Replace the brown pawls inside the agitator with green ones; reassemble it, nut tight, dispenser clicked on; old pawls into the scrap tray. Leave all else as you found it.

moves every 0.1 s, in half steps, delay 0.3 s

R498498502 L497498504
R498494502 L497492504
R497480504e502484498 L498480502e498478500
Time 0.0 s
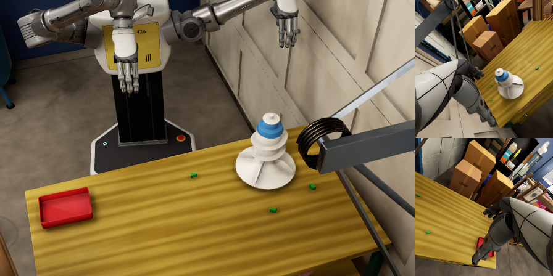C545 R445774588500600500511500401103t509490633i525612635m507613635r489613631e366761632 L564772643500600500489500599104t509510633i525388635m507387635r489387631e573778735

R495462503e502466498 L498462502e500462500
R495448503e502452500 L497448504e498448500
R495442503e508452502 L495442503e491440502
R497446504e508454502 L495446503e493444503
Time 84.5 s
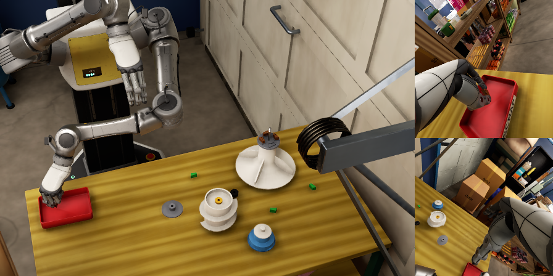C545 R451756554500600500534500406103t509490633i525612635m507613635r489613631e364742577 L375872545500600500543500590008t516466634i517433635m507452568r488454560e470821603

L500498502
hold
L501506504500500502500
L503518507
L503530507
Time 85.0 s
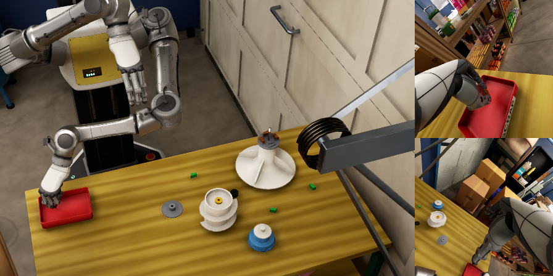C545 R451756554500600500534500406103t509490633i525612635m507613635r489613631e364742577 L375872545500600499542501591008t516466634i517433635m507452568r488454560e469822603

L501536504
L501534504
L502526502
L502512502
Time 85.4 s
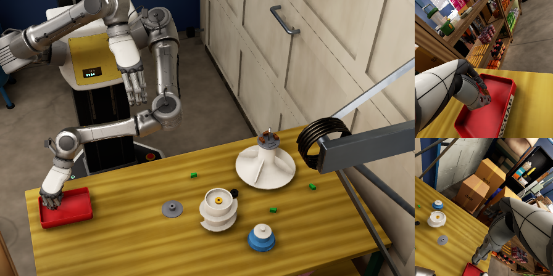C545 R451756554500600500534500406103t509490633i525612635m507613635r489613631e364742577 L375877545499600499542501591008t516466634i517433635m507452568r488454560e469826604

hold
hold
hold
hold
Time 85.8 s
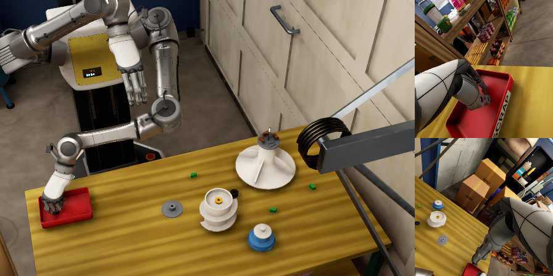C545 R451756554500600500534500406103t509490633i525612635m507613635r489613631e364742577 L375882545499600499542501591007t516466633i517433635m507452568r488454560e468828605

L504500503
hold
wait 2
Lt501495499i501505499
Lt500500501i500501500
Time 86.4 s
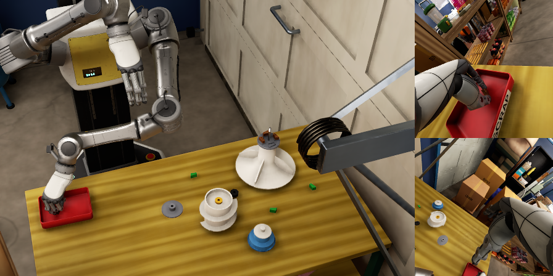C545 R451756554500600500534500406103t509490633i525612635m507613635r489613631e364742577 L376882545499600499542501591008t516466633i517433635m507452568r488454560e469828605

Lt500501500i500499500
hold
L502498502t500501499i500499499
L502496502i500499500
L502488502t499505500i500494500m500500501r500500501e503488496
L500476502t499509500i500491500m500501506r500502505
